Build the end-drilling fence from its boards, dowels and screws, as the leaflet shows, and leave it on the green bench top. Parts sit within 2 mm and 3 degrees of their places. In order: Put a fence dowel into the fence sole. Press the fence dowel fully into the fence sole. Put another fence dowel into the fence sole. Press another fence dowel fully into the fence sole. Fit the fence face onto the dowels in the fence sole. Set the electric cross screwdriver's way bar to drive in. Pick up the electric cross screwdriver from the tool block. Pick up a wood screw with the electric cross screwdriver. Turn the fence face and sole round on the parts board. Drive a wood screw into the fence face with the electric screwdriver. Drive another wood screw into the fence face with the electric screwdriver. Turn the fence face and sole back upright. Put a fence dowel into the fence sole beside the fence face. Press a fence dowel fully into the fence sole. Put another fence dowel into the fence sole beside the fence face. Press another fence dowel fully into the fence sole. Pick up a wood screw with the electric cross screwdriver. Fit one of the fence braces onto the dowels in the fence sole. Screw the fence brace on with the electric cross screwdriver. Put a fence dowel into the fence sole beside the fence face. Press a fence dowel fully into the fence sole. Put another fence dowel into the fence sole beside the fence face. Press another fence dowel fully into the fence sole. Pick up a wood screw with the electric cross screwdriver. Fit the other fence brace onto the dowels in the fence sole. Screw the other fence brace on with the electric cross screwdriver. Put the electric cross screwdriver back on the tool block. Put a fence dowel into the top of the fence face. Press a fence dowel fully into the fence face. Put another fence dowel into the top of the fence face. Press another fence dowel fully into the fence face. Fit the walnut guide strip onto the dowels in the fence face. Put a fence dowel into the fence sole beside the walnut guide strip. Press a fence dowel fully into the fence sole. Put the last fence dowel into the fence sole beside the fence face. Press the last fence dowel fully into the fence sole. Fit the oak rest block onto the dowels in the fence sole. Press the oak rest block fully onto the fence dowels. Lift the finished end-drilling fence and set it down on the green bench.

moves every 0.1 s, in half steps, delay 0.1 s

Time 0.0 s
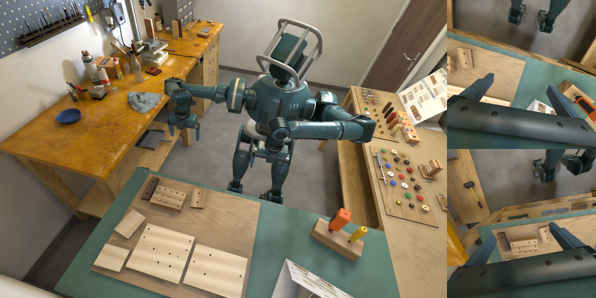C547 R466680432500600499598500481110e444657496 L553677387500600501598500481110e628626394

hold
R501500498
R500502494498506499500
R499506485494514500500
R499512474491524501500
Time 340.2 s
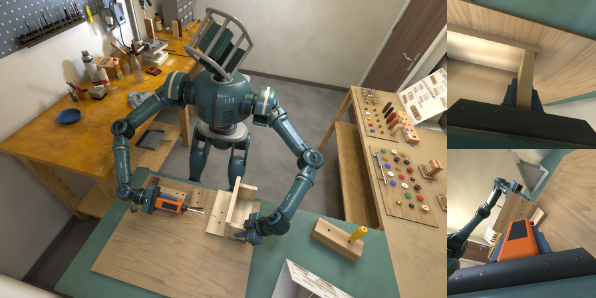C547 R463713359598510482480574436042e394684439 L525728340439578515477500403018e600673394

R513514482502506490500
L499514502
R501500498
hold
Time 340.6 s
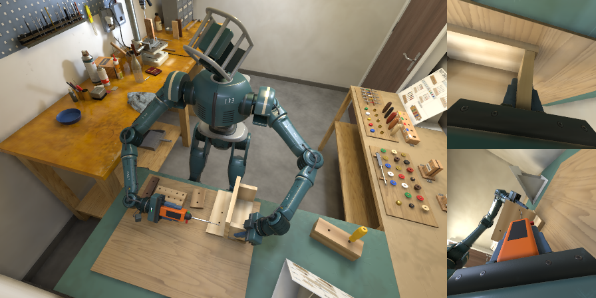C547 R467717354597501476484577438042e401690436 L526728340439578515476500403018e600673394

hold
hold
R500498500
R500498500499500497500
hold
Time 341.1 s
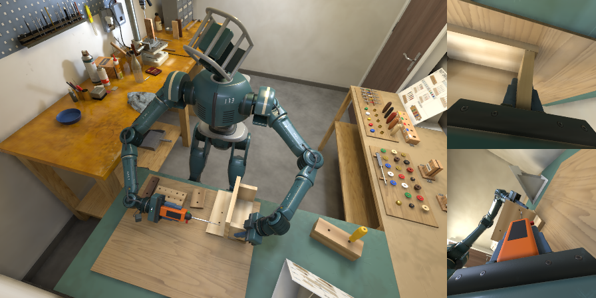C547 R467717354597501477485577438042e401690436 L526728340439578515477500403018e600673394

hold
hold
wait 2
R499500497
hold
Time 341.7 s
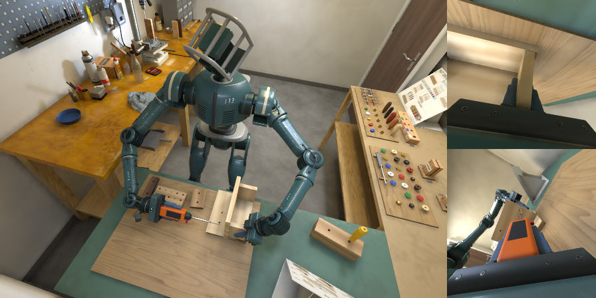C547 R467717354597500477485577438042e401690436 L526728340439578515477500403018e600673394

hold
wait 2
R505498498
R510496497
R517494496
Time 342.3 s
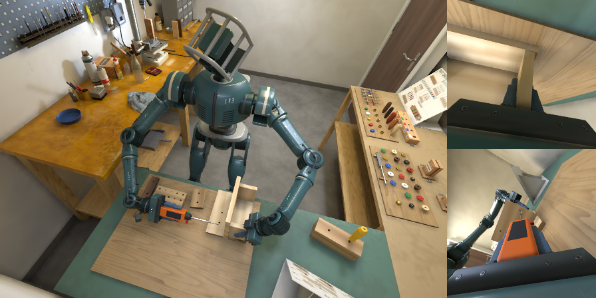C547 R467717354597500477485577438042e401690436 L526728340439578515477500403018e600673394

R519492496498500499500
R519494496
R517496496 L499514502
R519498494500502500500
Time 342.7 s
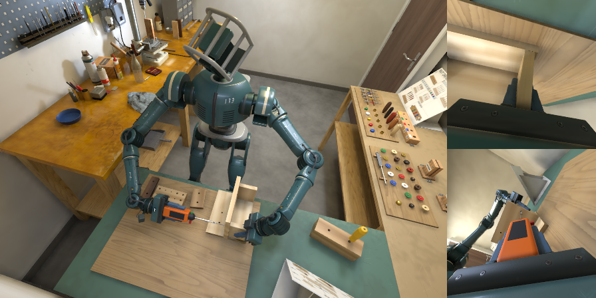C547 R471715353597499477485576437042e402690435 L526728340439578515477500403018e600673394

R519498494 L499516502
R519500494500500500500 L499520502
R519502494 L497524501
R515502495 L497526501
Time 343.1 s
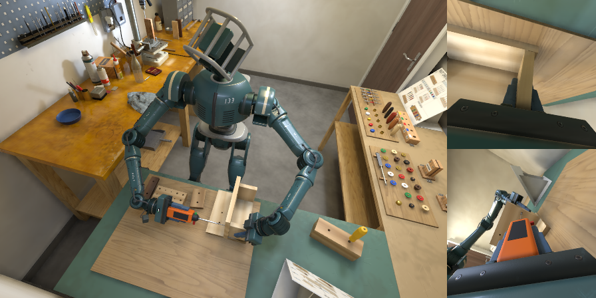C547 R475715352597499476485576437042e404691434 L526728340439578515477500403018e600673394

R510502495 L497530503
hold
hold
hold
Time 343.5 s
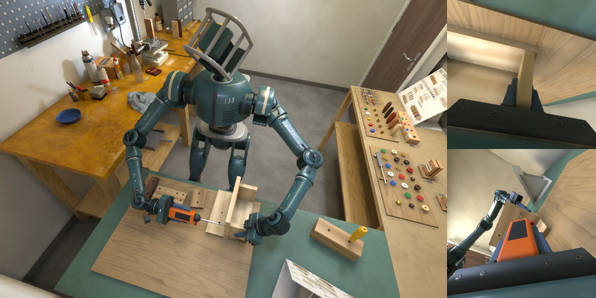C547 R476715352597500476485576437042e405691433 L526728340439578515477500403018e600673394

R508500497
R512500496
R519498494
R524498492
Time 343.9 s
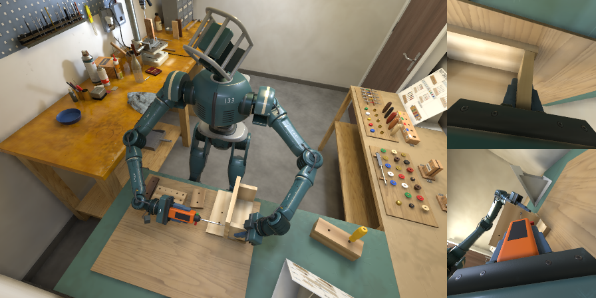C547 R476715351597499476485576437042e405691433 L526728340439578515476500403018e600673394

R531500492
R534498494
R539498493
R539498493
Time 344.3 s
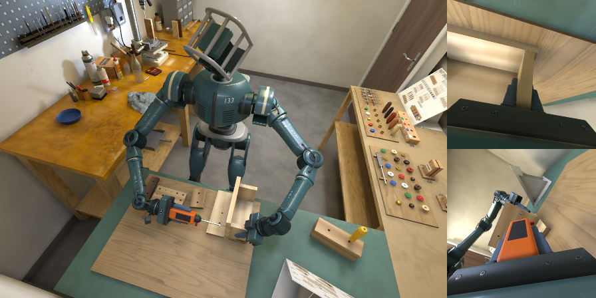C547 R477716351597500475484576437042e405691433 L526728340438578514478500402018e600673394

R541498494
R541498494
R543498495
R543498495
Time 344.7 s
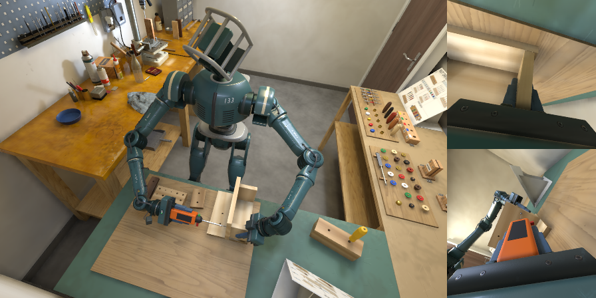C547 R478716350597499476485576437042e406692432 L527728339438578513479500402018e601673394

R543498493
R543498493
R544498495
R544498495
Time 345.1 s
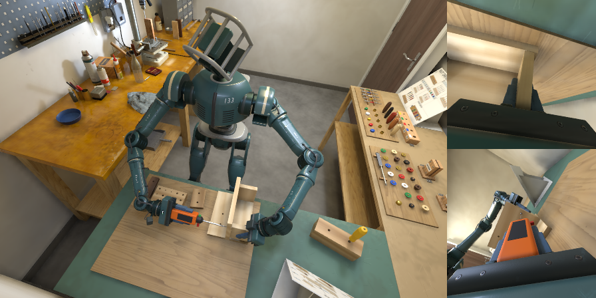C547 R479716350597499475485576437042e407692432 L528728339438578513479500402018e601673395

R544498495
hold
R544498495
R545498494
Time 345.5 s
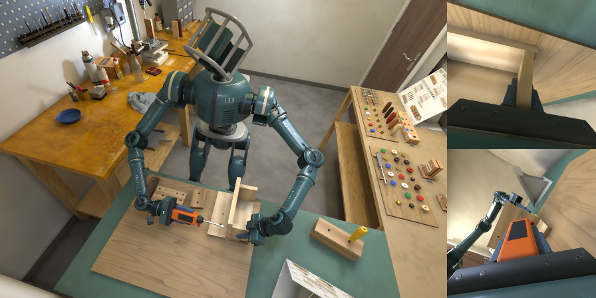C547 R480716350597499475484576437042e407692432 L528728339438578513480500402018e601673395

hold
R544498495
R544498495
R546498496
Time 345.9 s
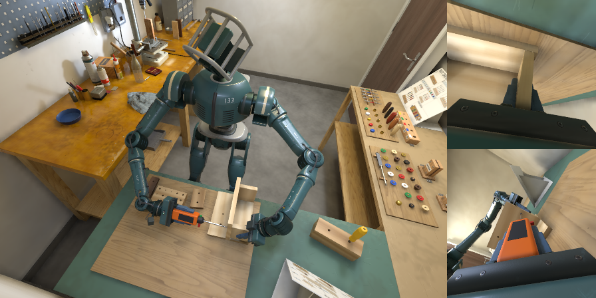C547 R480716350597499475484576436042e408692431 L528728339438578513480500402018e601673395

hold
R547498494
hold
hold
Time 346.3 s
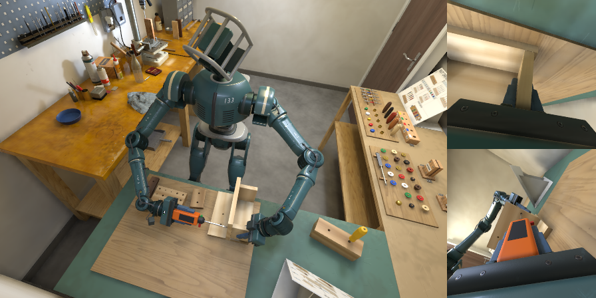C547 R481716350597499475484576436042e408692431 L528728339438578513480500402018e601673395

hold
R546498496
R547498494
hold
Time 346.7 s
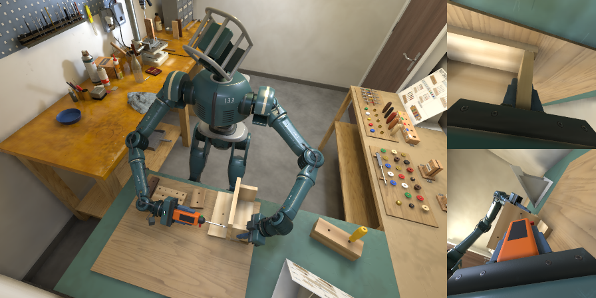C547 R481716349597499475484575436042e408692431 L528728339438578513480500402018e601673395

R547498494
hold
hold
R546498496
